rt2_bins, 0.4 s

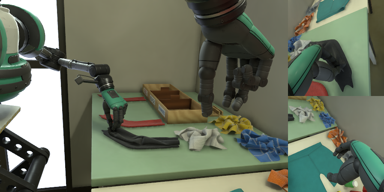R 503 -380 278, -1 1 -100, 89 45 0, 49, tips 15 15 125, 23 79 126, 6 79 126, -10 40 66, -22 39 59. L 382 128 36, -1 0 -100, -54 84 0, 0, tips 17 -44 122, 17 -57 125, 5 -53 124, -10 -43 56, -22 -41 51. Base. Camera 312 -685 377, 22 94 -26, 98 -21 4

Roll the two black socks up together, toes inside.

0 128 128 128 128 128 128 124 128 128 128 128 128 128 128 128 128 128 128 128 128 128 128 127 130 125 128 128 128 255 128 128 128 128 128 128 128 128 128 128 128 128 128 128 128 128 128 128
